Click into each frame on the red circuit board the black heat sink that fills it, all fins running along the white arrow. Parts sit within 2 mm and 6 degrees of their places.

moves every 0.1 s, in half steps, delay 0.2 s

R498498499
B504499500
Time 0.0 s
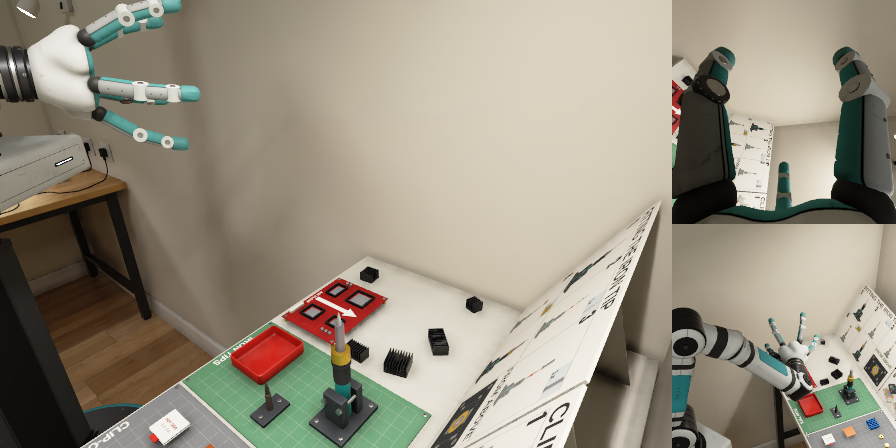C524 R444510396584509553552457426158t500410647i585472647m553573647r447573647l415472647e342431414

B514496500
B526493500
B537490500
B542488500
B542488500
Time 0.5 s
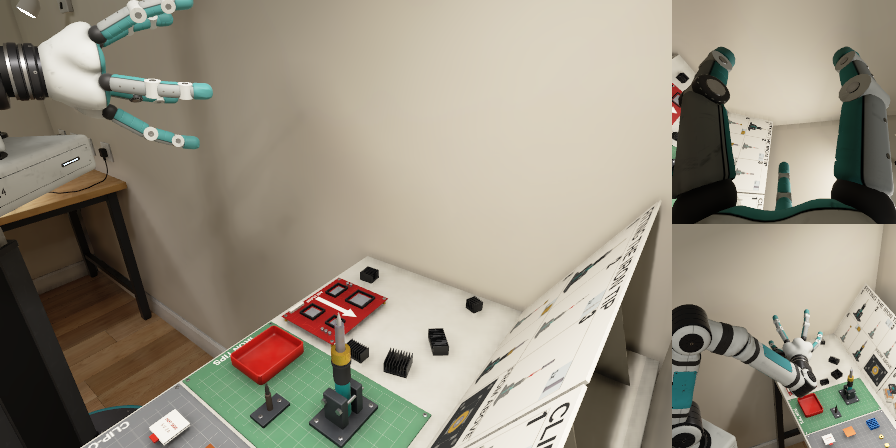C524 R451509393584509553552457426158t500410647i585472647m553573647r447573647l415472647e347431412

B538490499
B529493499
B516496500
hold
hold
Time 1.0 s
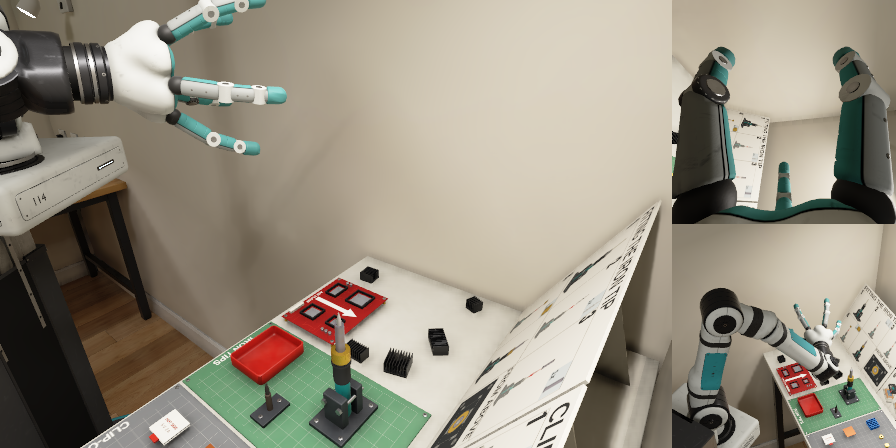C524 R471510386584509553552458426158t500410647i585472647m553573647r447573647l415472647e367431405

hold
hold
hold
hold
hold
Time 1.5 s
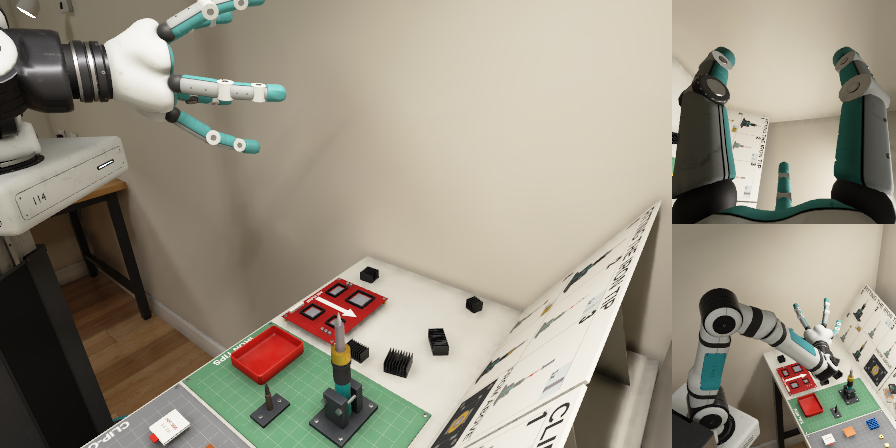C524 R471509386584509553552457426158t500410647i585472647m553573647r447573647l415472647e369431404

hold
Rt500503500i495502501m497496501r503496501l505502501
Rt500523506i481506505m489484505r511484505l519506505
Rt500531507i481506505m489484505r511484505l519506505
Rt500531506i481506504m488484504r512484504l519506504
Rt500523501i481506502m488484502r512484502l519506502
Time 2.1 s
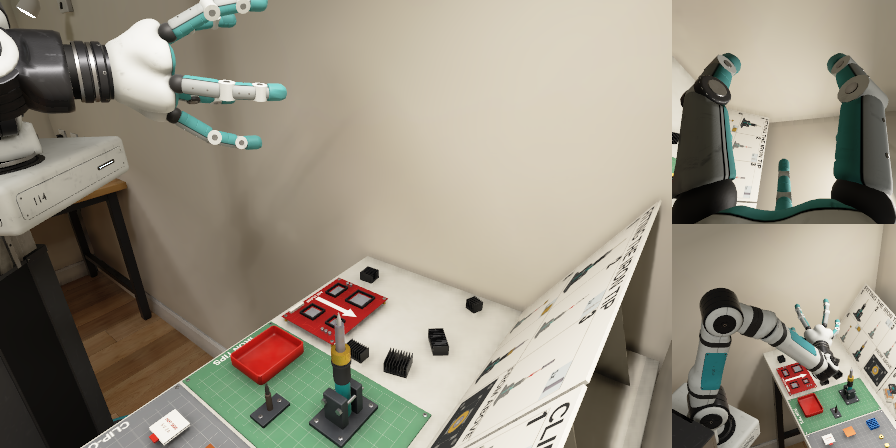C524 R471509386584509553552457426142t500423650i575475650m547564650r453564650l425476650e369431404

Rt500515499i481506501m488484501r512484501l519506501
Rt500510498i481506500m488484500r512484500l519506500
Rt500510497i481506498m488484498r512484498l519506498
Rt500512495i482506497m489484497r511484497l518506497
Rt500511495i486505497m489485497r511485497l518506496
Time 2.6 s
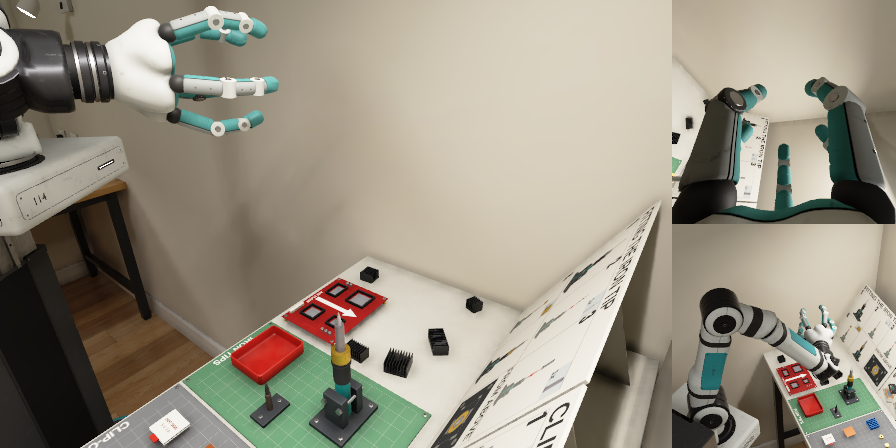C524 R471509386584509553552457426081t500455652i547484652m529541652r471541652l453484652e369431404

Ri489504496m491487497r509487497l518506495
Ri493502497m491488497r509488497l517506494
Rl517505492
Rm496495498r504495498l516505492
R498498499l515505491
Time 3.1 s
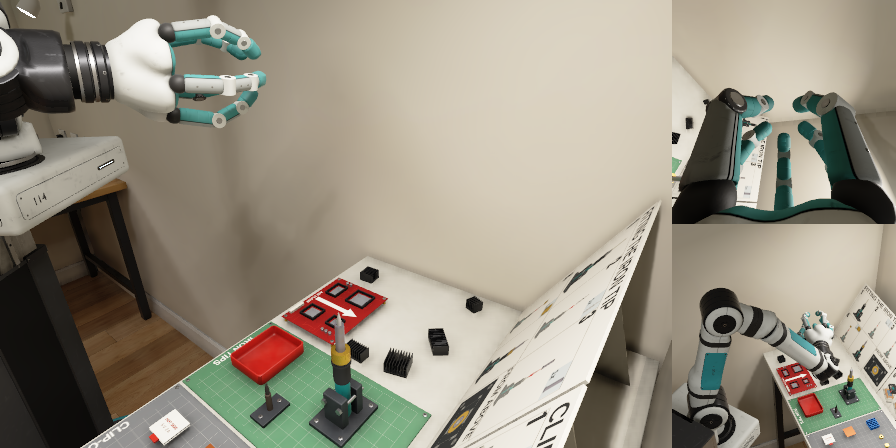C524 R471509386584509553552457426039t500467647i528491647m515520648r485520648l479493646e369431404

Rl514505490
R496498499l514505489
Rl513504488
Rl512504488
Rl511504487
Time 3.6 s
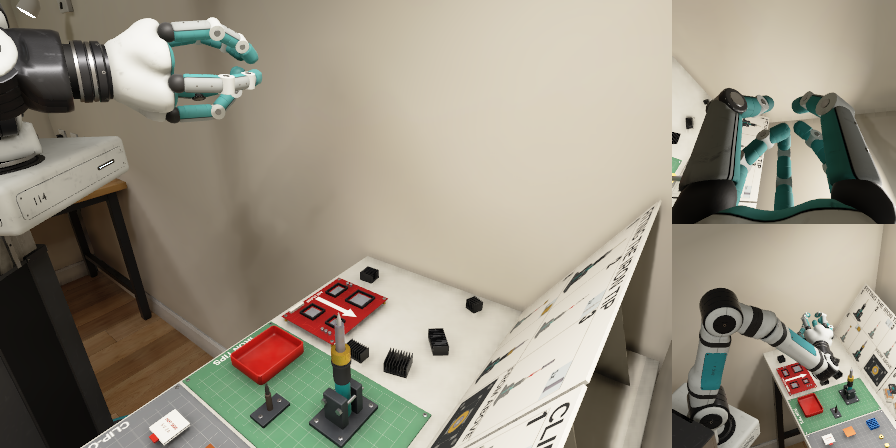C524 R470509386584509553552457426034t500467647i528491647m512517647r488517647l502501631e368431404

R508506502501498502500l510503486
R521516507504494509500l509503486
R536530512504488518500l508502486
R552544516504484524500l505502488
R563554519505484528500l503501491
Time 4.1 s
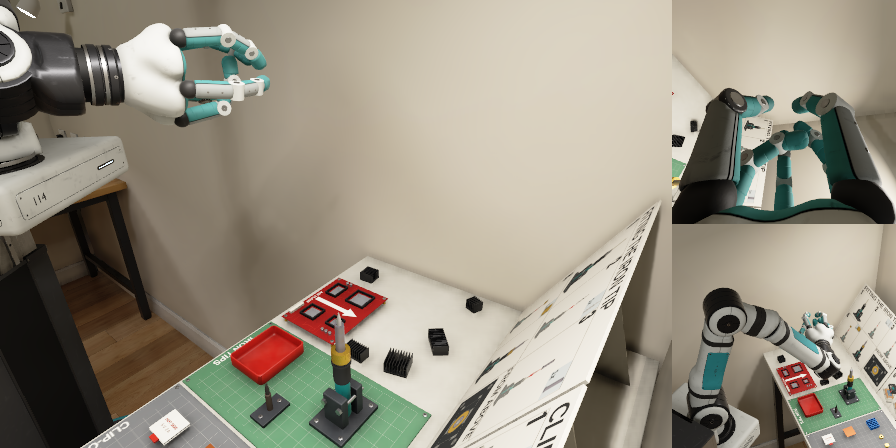C524 R473512387582512556556461427034t500467647i528491647m512517647r488517647l517506612e371432403

R569556520502486532500l501500493
R571556523500488533500l500500494
R571558523498490532500l499500494
R571560523495492534500l499500494
R572560525493494533500
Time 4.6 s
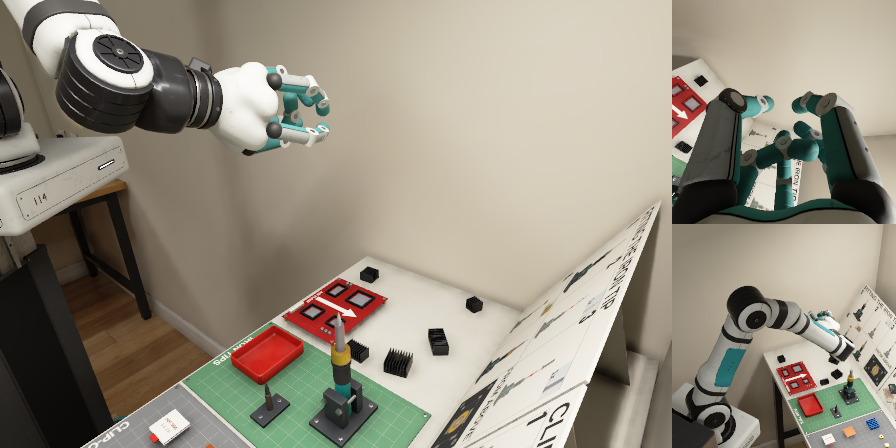C524 R492528393567532567574482435034t500467647i528491647m512517647r488517647l521507598e386438395

R574560526491498533500
R574560526490502530500
R572560525487504528500
R572560525485506527500
R574560526485510525500
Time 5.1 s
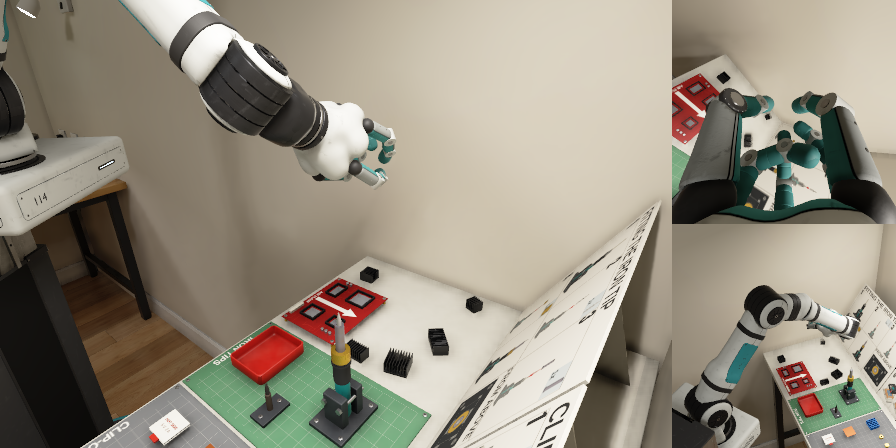C524 R512546400551555566579501438034t500467647i528491647m512517647r488517647l520507593e405449394

R574560526484514521500
R572560525483514518500
R572560527484516514500
R572562527485518511500
R570564525485518509500
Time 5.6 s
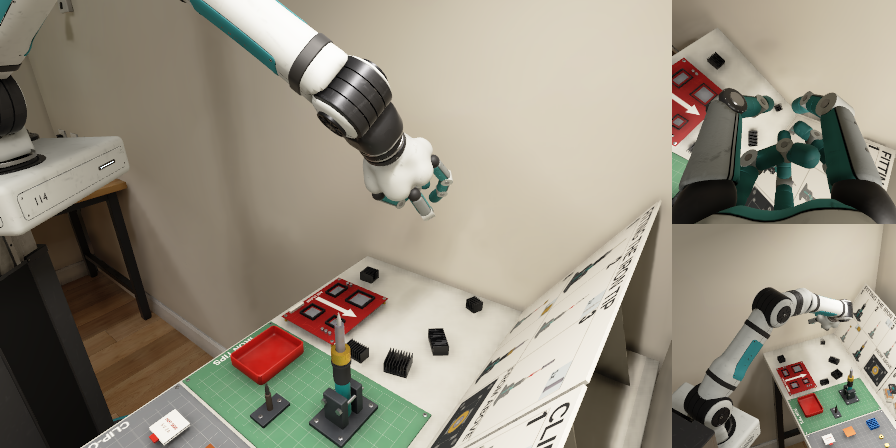C524 R532563406543573553571508430034t500467647i528491647m512517647r488517647l520507593e420463398

R566568523486520507500
R560572522489520503500
R555576520489520501500
R547584517491520502500
R538588512494518500500
